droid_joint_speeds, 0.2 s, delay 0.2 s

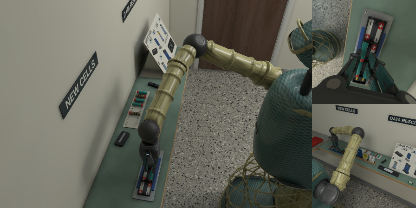R joints 118 -4 67 83 -58 -71 -11, 680 284 920, 0 0 -100, 100 -7 0, 21. Torso joints 512. Base. Camera 512 1038 1981, 13 -73 -67, -99 -16 -2

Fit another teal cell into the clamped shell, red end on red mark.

[0.09, 0.33, -0.17, 0.23, 0.00, 0.09, 0.51, 0.76, 0.005, 0.000, 0.000, 0.00]
